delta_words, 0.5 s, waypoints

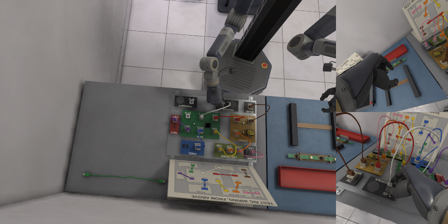R 289 1156 335, 45 89 -11, -11 -7 -99, 0, tips 18 38 124, 17 58 126, 7 46 62, -10 43 56, -22 42 51. L 648 919 262, -1 100 0, 1 0 100, 17, tips 15 -24 124, 15 -69 125, 6 -44 74, -10 -41 66, -22 -39 60. Base. Camera 1206, 1 97 24, 100 -1 0

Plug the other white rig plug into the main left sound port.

R left 1 down 13 away 1 cw 1t501529486i505470485m500500500r500500500l501500501 L near 1 close 1t500500500i500500500m500500500r500500500l500500500 B500500500
